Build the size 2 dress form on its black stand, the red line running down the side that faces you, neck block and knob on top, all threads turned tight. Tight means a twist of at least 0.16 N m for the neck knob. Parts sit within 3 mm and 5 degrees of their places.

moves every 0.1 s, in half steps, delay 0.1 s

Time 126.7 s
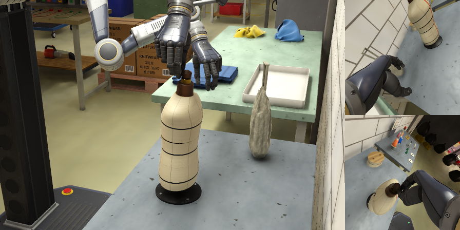C523 R503577503501600499471499404000t522546619i517554622m505549621r490543556l478541551e451514483 L524611581504600493458508590066t515494624i524413626m506413625r490460566l479461560e446590592

Ri499487495
Rt491492506i498499502m501505506r500497510l501498508
Rt493492506m501507507
Rt494494505
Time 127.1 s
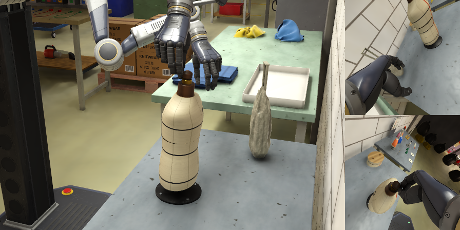C523 R502577503501600499470499404000t520544622i523555625m506546622r490541560l479540555e451514483 L524611581504600493458508590066t515494624i524413626m506413625r490460566l479461560e446590592

Rt497501501i501497500r500500503
Rt500514495i499494498m499494497r500501499l500500499
Rt502526487i497487494m499488493r500500497l500500497
Rt502523489i497489495m499490494r500500497l501500497
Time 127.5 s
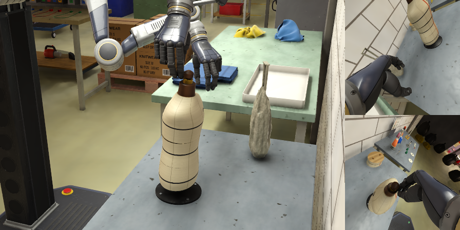C523 R502577503501600499470499404000t516543624i523551625m506549625r490540565l479539558e451514483 L524611581504600493458508590066t515494624i524413626m506413625r490460566l479461560e446590592

Rt501512495i499494497m501495497r500500497
Rt500501500i500498500m502501501r500500497l501501498
R496500501500498500500t499499500i500499500m500502501l500500498e500492502
R494500501500496500500t499499499i500499500m499502501r500500497l500500498e498484502
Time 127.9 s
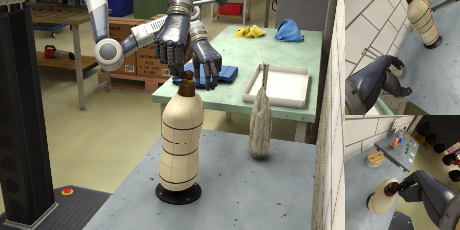C523 R502577503501600499470499404000t516545623i524552625m506547624r490540562l479540556e451514483 L524611581504600493458508590066t515494624i524413626m506413625r490460566l479461560e446590592

R496500501500496500500r500501498l500501499
Rr500502499l500501500
Rr500501500
R496498501500498500500r500501501
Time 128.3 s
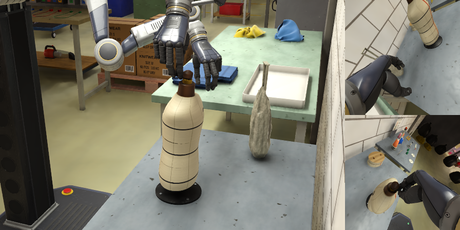C523 R502577503501600499473499404000t516543623i524552626m505548624r490541559l479541554e450512483 L524611581504600493458508590066t515494624i524413626m506413625r490460566l479461560e446590592

R493498503500496500500e496488499
R489498502500492500500t499501500e494482499
R487498504500490500500e492482497
R485498504500488500500e490480496
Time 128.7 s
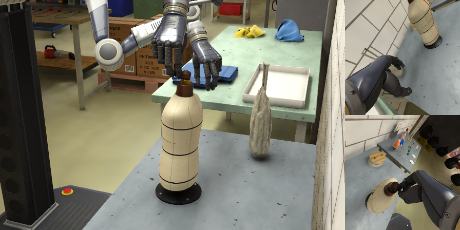C523 R500577504500600499478499402000t516543623i524552626m505548624r490542560l479541554e449509482 L524611581504600493458508590066t515494624i524413626m506413625r490460566l479461560e446590592

R485498506500488500500e492480499
R487498504502488500500e492480499
R487498504502488500500e492480499
R487498504500490500500i499498499e492484499
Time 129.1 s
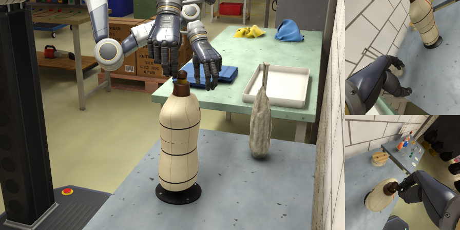C523 R498577504500600500486500401000t516543623i524552626m505548624r490542560l479541554e447505482 L524611581504600493458508590066t515494624i524413626m506413625r490460566l479461560e446590592

R487498504500490500500e492490497
R489498504500490500500
R489498504500492500500
R491500503500494500500
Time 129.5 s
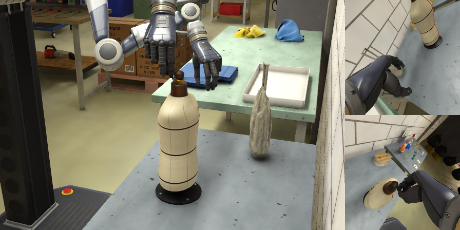C523 R495577505500600500494500400000t516543623i524552625m505548624r490542560l479541554e445502480 L524611581504600493458508590066t515494624i524413626m506413625r490460566l479461560e446590592

hold
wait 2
Rt499496500i500503500m500506501r499499501l500499501
Rt499485501i502513501m500517502r499500502l500500502
Rt499478501i501516501m500522502l500500502
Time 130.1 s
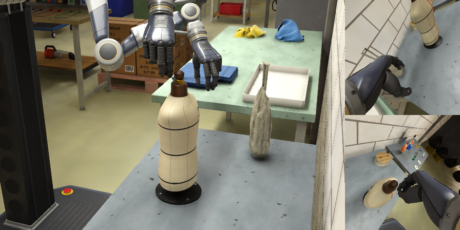C523 R495577505500600500495500400000t516543623i524553625m505549624r490541560l479541555e445502480 L524611581504600493458508590066t515494624i524413626m506413625r490460566l479461560e446590592

Rt499480501i500518500m501520501r500500502l500500502
Rt500488500r500500502
Rr500500502l500500502
Rm500501499r500500502
